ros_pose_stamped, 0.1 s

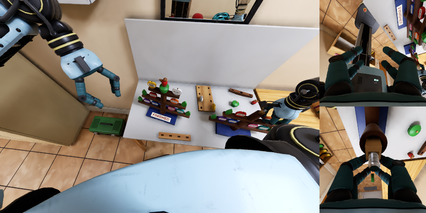R 187 -565 196, -7 -17 -98, 88 -47 2, 1, tips 19 -9 130, 19 8 131, -19 8 130, -19 -9 130. L 343 97 390, -37 -20 -91, 48 -88 0, 43, tips 19 29 131, 19 -30 131, -19 -30 131, -19 29 131. Base. Head -14 60. Camera 117 -18 662, 48 -12 -87, -24 -97 0
right_pose: {position: {x: 0.1866, y: -0.5648, z: 0.1963}, orientation: {x: 0.854, y: 0.513, z: -0.073, w: 0.055}}
right_gripper: {position: 0.0010}
right_thumb: {thumb_x: 0.0187, thumb_y: -0.0091, thumb_z: 0.1299}
right_index: {index_x: 0.0186, index_y: 0.0081, index_z: 0.1307}
right_middle: {middle_x: -0.0186, middle_y: 0.0084, middle_z: 0.1301}
right_ring: {ring_x: -0.0186, ring_y: -0.0090, ring_z: 0.1301}
left_pose: {position: {x: 0.3427, y: 0.0965, z: 0.3900}, orientation: {x: 0.945, y: 0.244, z: -0.211, w: 0.053}}
left_gripper: {position: 0.0427}
left_thumb: {thumb_x: 0.0186, thumb_y: 0.0293, thumb_z: 0.1310}
left_index: {index_x: 0.0186, index_y: -0.0296, index_z: 0.1312}
left_middle: {middle_x: -0.0186, middle_y: -0.0297, middle_z: 0.1310}
left_ring: {ring_x: -0.0186, ring_y: 0.0291, ring_z: 0.1307}
base: {forward: 0.0000, left: 0.0000, turn_left: 0.000}
head: {pan: -0.243, tilt: 1.049}

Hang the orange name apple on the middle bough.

right_pose: {position: {x: 0.1869, y: -0.5646, z: 0.1934}, orientation: {x: 0.854, y: 0.513, z: -0.073, w: 0.055}}
right_gripper: {position: 0.0000}
right_thumb: {thumb_x: 0.0187, thumb_y: 0.0145, thumb_z: 0.1162}
right_index: {index_x: 0.0186, index_y: -0.0299, index_z: 0.1007}
right_middle: {middle_x: -0.0186, middle_y: -0.0258, middle_z: 0.1046}
right_ring: {ring_x: -0.0186, ring_y: 0.0240, ring_z: 0.1081}
left_pose: {position: {x: 0.3426, y: 0.0966, z: 0.3900}, orientation: {x: 0.945, y: 0.244, z: -0.211, w: 0.054}}
left_gripper: {position: 0.0429}
left_index: {index_x: 0.0186, index_y: -0.0297, index_z: 0.1311}
left_middle: {middle_x: -0.0186, middle_y: -0.0292, middle_z: 0.1314}
left_ring: {ring_x: -0.0186, ring_y: 0.0288, ring_z: 0.1307}
